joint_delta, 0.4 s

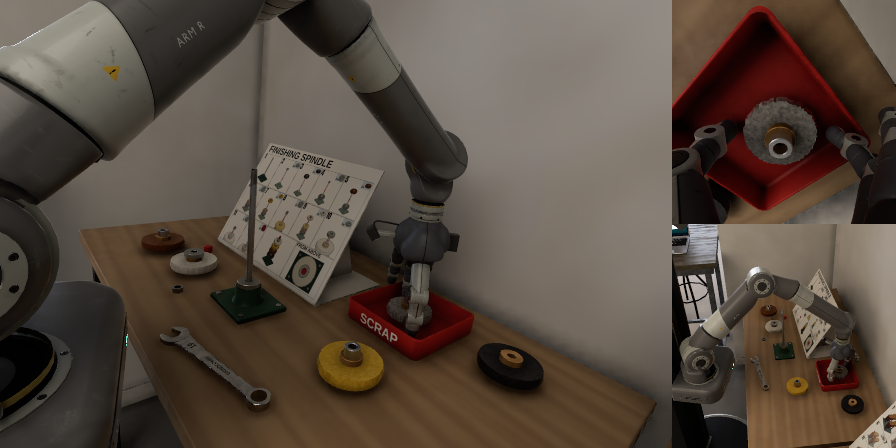R joints -34 42 -19 88 0 62 -68, 638 214 31, 0 0 -100, 50 87 0, 105, tips 0 -67 176, 30 110 168, 0 61 178, -30 111 168. Torso joints 629. Camera 199 -324 374, 42 86 -28, 91 -41 11

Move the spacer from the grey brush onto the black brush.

R514457510526516486486501t500501500i500513490m500502500r500513490
